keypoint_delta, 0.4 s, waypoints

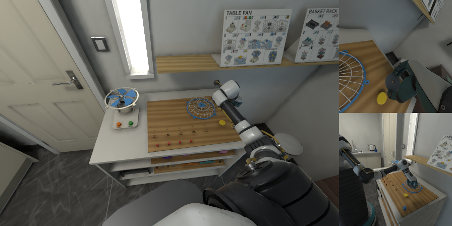R 387 563 560, 1 100 0, 85 -1 52, 45, tips 15 16 124, 24 76 125, 6 76 125, -10 43 56, -22 41 51. Base. Head -26 47. Camera 705, 0 74 67, 100 0 0

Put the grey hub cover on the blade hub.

R357405509521500496475501505t501511499i499495499m500495499r500499500l500500500 B500500500
